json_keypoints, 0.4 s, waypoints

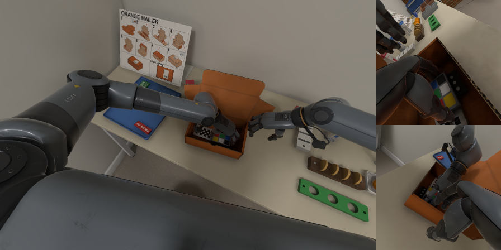R 432 -208 134, 0 0 -100, 16 99 0, 52, tips 16 13 124, 27 81 125, 6 82 125, -16 81 121. L 443 -77 27, 2 -2 -100, 12 99 -2, 81, tips 17 4 123, 28 -94 125, 6 -93 125, -13 -42 58. Base. Camera 115 13 672, 49 10 -87, 21 -98 0
{"right": {"points": [431.7, -207.9, 253.8, 426.6, -244.0, 133.9, 437.8, -172.7, 133.7], "thumb": [16.5, 12.6, 123.6], "index": [26.7, 81.1, 124.9], "middle": [5.6, 81.5, 124.9], "ring": [-15.7, 81.1, 120.8]}, "left": {"points": [441.0, -74.5, 147.1, 449.0, -27.4, 26.0, 437.3, -127.4, 28.2], "thumb": [16.7, 3.7, 123.4], "index": [27.9, -93.6, 124.8], "middle": [5.6, -93.5, 125.1], "ring": [-13.5, -42.3, 57.9]}, "base": [0.0, 0.0, 0.000]}

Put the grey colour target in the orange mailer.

{"right": {"points": [431.6, -207.7, 254.0, 426.5, -243.7, 134.1, 437.7, -172.4, 133.9], "thumb": [16.6, 12.9, 123.5], "index": [26.9, 81.2, 124.9], "middle": [5.6, 81.8, 124.8], "ring": [-15.9, 81.3, 120.9]}, "left": {"points": [440.9, -74.0, 147.1, 448.9, -26.9, 26.1, 437.3, -126.8, 28.2], "thumb": [16.7, 4.7, 123.4], "index": [27.9, -93.7, 124.8], "ring": [-13.4, -42.4, 57.9]}}
